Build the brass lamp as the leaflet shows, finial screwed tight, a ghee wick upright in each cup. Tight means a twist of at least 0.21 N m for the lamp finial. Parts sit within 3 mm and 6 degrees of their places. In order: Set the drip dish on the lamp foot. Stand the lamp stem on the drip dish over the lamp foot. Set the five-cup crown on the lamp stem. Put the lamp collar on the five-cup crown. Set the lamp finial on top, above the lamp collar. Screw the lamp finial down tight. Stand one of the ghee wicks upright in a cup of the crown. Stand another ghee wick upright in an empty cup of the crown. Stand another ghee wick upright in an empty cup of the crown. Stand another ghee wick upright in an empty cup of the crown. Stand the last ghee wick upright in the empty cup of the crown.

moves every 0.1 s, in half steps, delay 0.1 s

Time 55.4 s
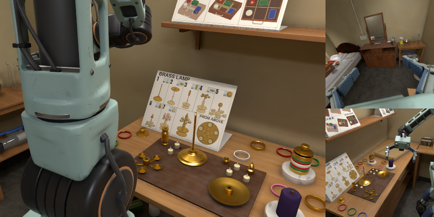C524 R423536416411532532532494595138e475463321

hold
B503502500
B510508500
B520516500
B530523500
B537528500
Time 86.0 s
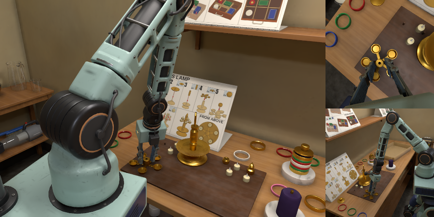C524 R488644458490596527594501533030e504494409

hold
R500500500
hold
hold
R500484500
R500464500
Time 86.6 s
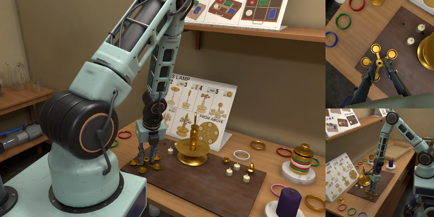C524 R488644458490596527594500533027e504494409

R500446500
R500432500
R500414500e421436459
R500400500e415434446
R504394499498504499500e415440440
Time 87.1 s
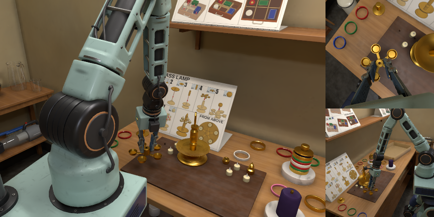C524 R488628458490596528594500533027e490481402

R513392504498508499500e425450435
R530400510498518499500
R548408514496528499500
R558426515496534499500
R563440519498536499500
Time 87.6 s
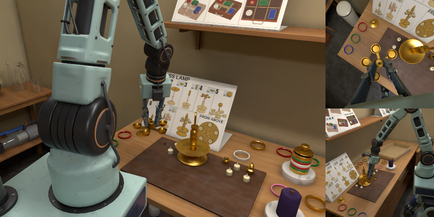C524 R494601459494596527598501521027e473469387

R563456519498536499500
R563462519499538497500
R559470518501536498500
R560472516501536498500
R562474516501536498500
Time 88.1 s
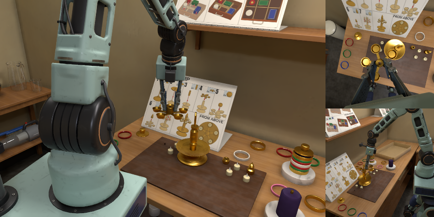C524 R511589464503597525599500486027e471469386

R559478518503536497500
R559484518503536497500
R558492515503534499500
R554504514503532499500
R544516513503526497500e496518537
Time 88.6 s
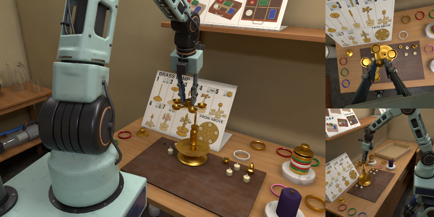C524 R527584469513596524589500454027e472472392

R527524509503516497500e488518536
R509526503503506499500e489514526
R503516499
hold
hold
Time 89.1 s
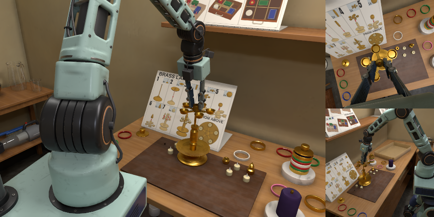C524 R534590470517596524582500442027e471476400

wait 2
R498498499
hold
R497502501e491504509
R497506501e489506513
R497508501
R501506498
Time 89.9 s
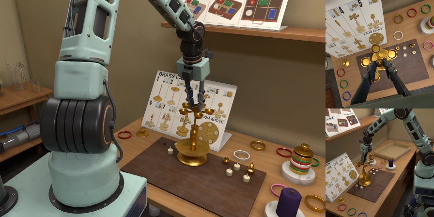C524 R533591471517596524582500443027e469476402

R501506498
R500508500
R500506500
hold
hold
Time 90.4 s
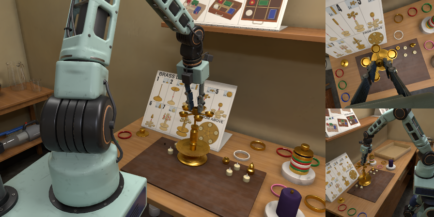C524 R534593471517596524582500443027e470477403

hold
R500514500
R500532500
R500548500
R500550500500502500500
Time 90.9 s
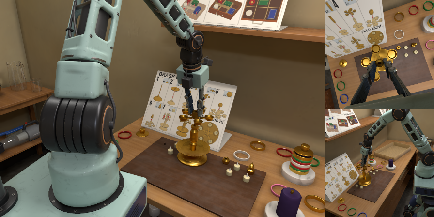C524 R534598471517596524582500443027e471478405

R498540499
R500526500500500500514
R500510500
hold
hold
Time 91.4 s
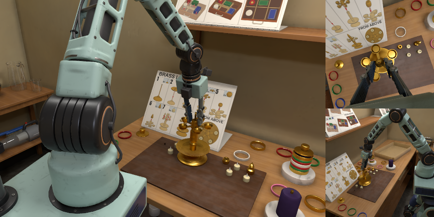C524 R534606471517596524582500442038e473482409

hold
hold
R496486494
R493468489
R490446480500498500500
R494432468500496500500
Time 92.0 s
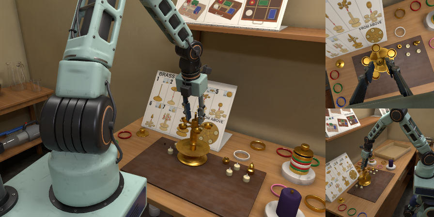C524 R533603470517596524582500442041e472480407

R509434453500488500500
R532454441500478500503
R556494445499470502500
R570532456499466502500
R577550477502464501500
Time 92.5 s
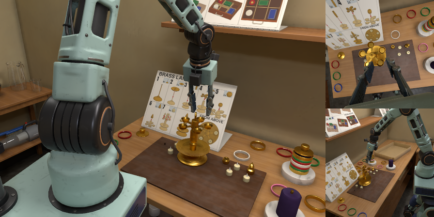C524 R538590457513596526590500455044e475472393

R577550498504466499500
R579554516505466497500
R576560532505468497500
R563574533505474497500
R546590526505480497500
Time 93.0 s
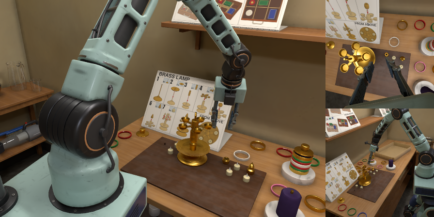C524 R557604456505595531599501483044e497484401

R530598518503486497500
R519598513503492499500
R510592508503496499500
R505578504
R501554503
